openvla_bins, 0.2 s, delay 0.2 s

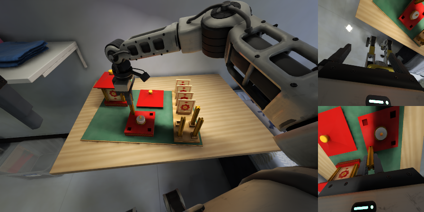R -129 -25 510, 0 70 72, -4 72 -70, 16. L -257 37 168, 0 70 72, 94 -24 23, 110. Base. Head -19 46. Camera 1235, 0 -70 -72

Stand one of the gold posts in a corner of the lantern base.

128 133 133 128 128 128 0 128 128 128 128 128 128 255 128 128 128 128 128
